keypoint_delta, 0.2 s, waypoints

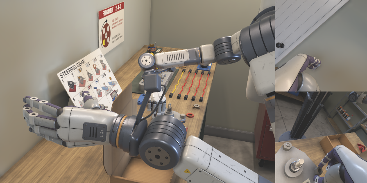R 97 614 1185, -1 100 0, 33 0 -94, 10, tips 15 28 125, 15 64 126, 7 43 74, -10 40 66, -21 39 60. L -145 267 575, -58 -3 81, 81 9 58, 96, tips 15 12 123, 21 -106 124, 4 -106 125, -13 -107 122, -28 -104 102. Base. Camera 725, 1 39 92, 100 -2 0

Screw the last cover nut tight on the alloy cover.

R499499500501500493504500508t500506499i500498499m500500501r500500500l500500500 L500500500 B500500500
